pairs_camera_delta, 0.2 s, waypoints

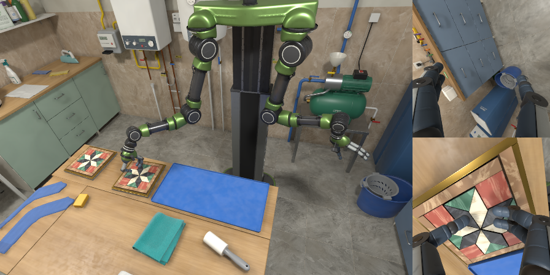R -423 188 1356, 9 76 64, 65 -53 54, 36, tips 0 -27 130, 12 26 132, -12 27 132. L 765 101 1202, 65 75 14, -33 11 94, 126, tips 0 75 145, 12 -74 147, -12 -74 147. Base. Camera 1874, -9 -76 -65

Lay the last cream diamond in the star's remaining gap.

R: position x=+24 y=-31 z=-6 rotation rx=-0.1 ry=+0.1 rz=+0.1 grip=+24 thumb thumb_x=+0 thumb_y=-12 thumb_z=+7 index index_x=+0 index_y=+12 index_z=+6 middle middle_x=+0 middle_y=+11 middle_z=+6 | L: position x=+0 y=+0 z=+0 rotation rx=+0.0 ry=-0.1 rz=+0.1 | base forward=+0 left=-1 turn_left=+0.0
